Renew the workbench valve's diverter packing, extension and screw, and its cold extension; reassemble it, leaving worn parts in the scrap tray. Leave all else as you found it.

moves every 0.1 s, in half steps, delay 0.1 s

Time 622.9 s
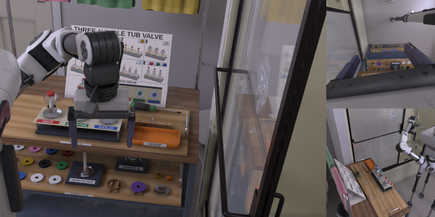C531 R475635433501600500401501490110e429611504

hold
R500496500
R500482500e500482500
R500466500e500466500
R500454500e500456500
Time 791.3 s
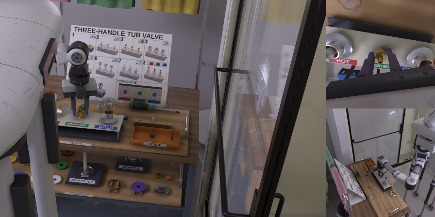C531 R440693555500600500598500520031e350639542

R500500500500608500500
R500498500500608500500
R500500500499608498500
R500500500497608499500
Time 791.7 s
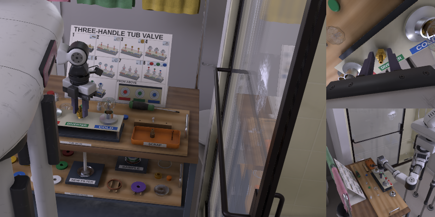C531 R440693555500600500576500435031e350638542

R500500500498608501500
R500500500500608500500
R500500500499608498500
R500500500499608498500
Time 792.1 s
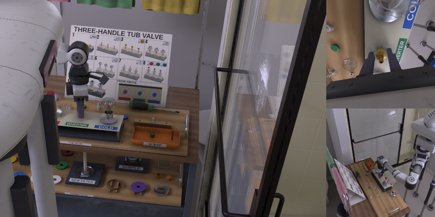C531 R440693555500600500516500401031e350637542

R500500500500608500500e497504499
R500500500500608500500
R500502500498608501500
R500502500498608501500
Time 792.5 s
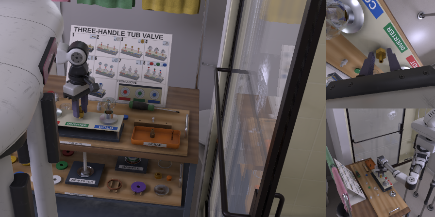C531 R440693555500600500440500420031e350637542

R500500500499608498500
R500498500499608498500
R500500500498608501500e498500501
R500500500498608501500
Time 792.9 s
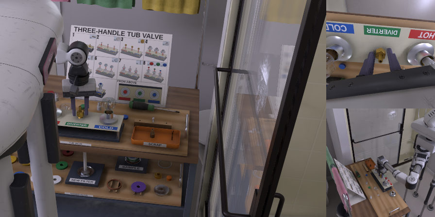C531 R440693555500600500401500488031e349636542

R500500500500608500500
R500498500499606498500
R500500500500572500500
R500500500500530500500
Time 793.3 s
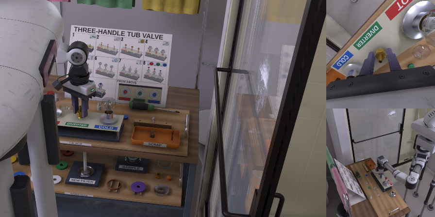C531 R440693555500600500422500563031e350636542

hold
R500500500500500500485
hold
hold
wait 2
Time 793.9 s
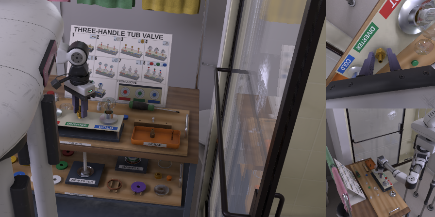C531 R440693555500600500424500565031e350636542

hold
R498500501500496500500
R498500501500462500494
R500500500500422500500
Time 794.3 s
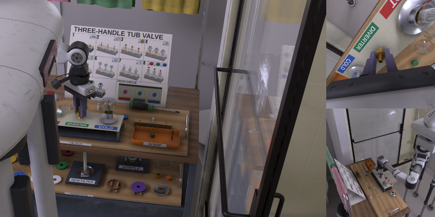C531 R440693555500600500424500565021e350636542

R500500500501398502500
R500500500501392502500e503510501
R500500500501392502500
R500500500501392502500
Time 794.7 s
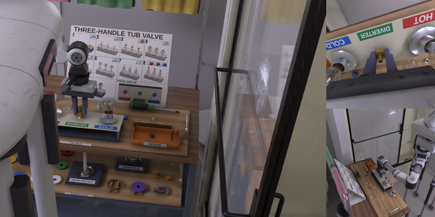C531 R440693555500600500400500502021e349636542

R500500500501392502500
R500500500501392502500e505504502
R500500500501392502500
R501500502501392502500
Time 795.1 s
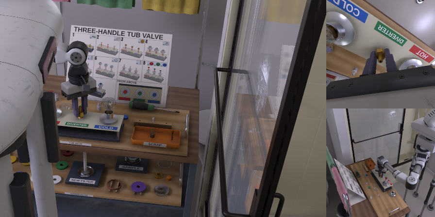C531 R440693555501600500429500430021e349637542

R501500502501392502500
R501500502501392502500e508504503
R501500502501392502500
R501500502501392502500
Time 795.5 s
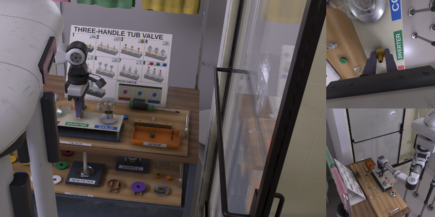C531 R440693555501600500511500401021e349638542

R501500502501392502500
R501500502501392502500
R501500502501392502500e504506503
R502500504501392502500
